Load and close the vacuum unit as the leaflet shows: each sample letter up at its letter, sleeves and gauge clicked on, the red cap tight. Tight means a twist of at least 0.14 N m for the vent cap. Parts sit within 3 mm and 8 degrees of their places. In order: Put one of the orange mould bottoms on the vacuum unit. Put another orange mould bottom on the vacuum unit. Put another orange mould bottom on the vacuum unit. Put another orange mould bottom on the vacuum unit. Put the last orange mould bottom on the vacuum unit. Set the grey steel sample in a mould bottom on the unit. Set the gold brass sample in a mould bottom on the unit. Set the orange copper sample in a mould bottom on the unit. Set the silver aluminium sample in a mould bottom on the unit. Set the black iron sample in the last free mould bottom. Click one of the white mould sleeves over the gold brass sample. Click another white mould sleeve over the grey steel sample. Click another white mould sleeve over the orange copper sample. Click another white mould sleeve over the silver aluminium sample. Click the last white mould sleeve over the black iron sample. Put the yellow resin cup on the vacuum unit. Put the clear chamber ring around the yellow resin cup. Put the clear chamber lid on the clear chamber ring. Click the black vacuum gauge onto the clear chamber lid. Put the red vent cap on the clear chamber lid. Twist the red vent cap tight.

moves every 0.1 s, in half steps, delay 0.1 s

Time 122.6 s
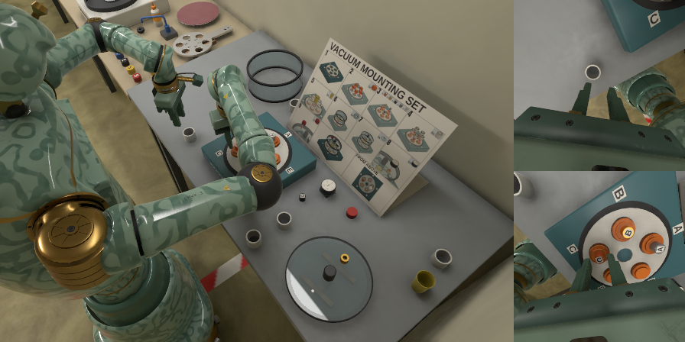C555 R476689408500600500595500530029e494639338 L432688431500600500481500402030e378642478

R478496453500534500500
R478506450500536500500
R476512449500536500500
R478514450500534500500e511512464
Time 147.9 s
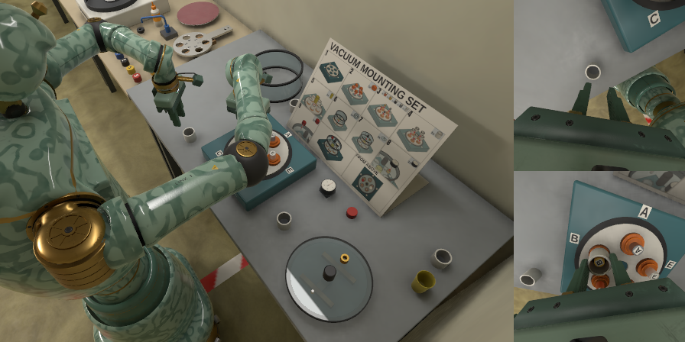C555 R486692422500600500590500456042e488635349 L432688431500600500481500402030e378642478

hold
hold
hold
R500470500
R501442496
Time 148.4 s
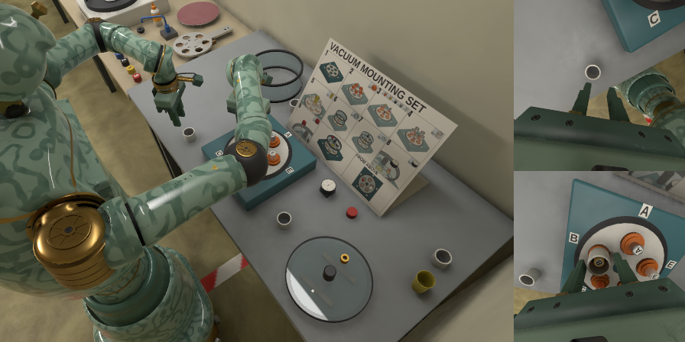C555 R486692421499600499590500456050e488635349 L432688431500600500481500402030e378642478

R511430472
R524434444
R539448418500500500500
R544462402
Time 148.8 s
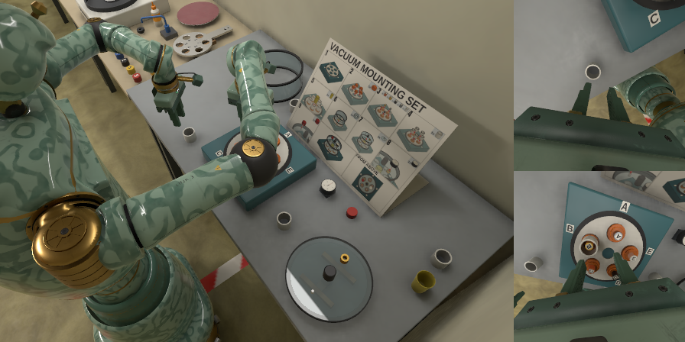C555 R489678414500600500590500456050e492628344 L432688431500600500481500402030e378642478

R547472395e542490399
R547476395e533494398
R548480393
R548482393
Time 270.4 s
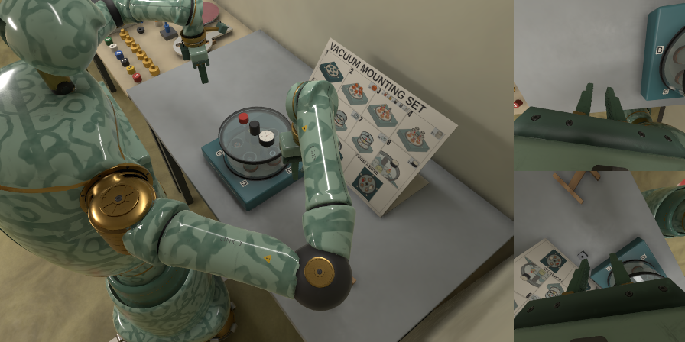C555 R519663361500600501401500487038e516624290 L451676462500600500525500403023e387633494

R500500500
hold
hold
hold
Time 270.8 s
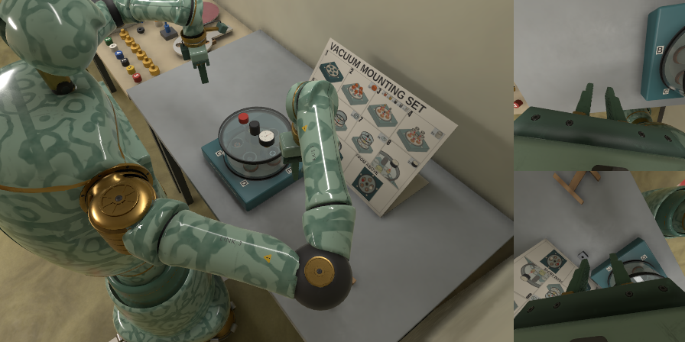C555 R519663361500600500401500487038e516624290 L451676462500600500525500403023e387633494

hold
hold
hold
hold
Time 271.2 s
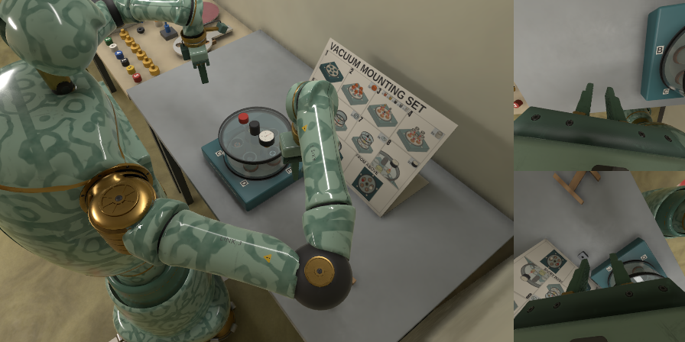C555 R519663361500600500401500487038e516624290 L451676462500600500525500403023e387633494

done
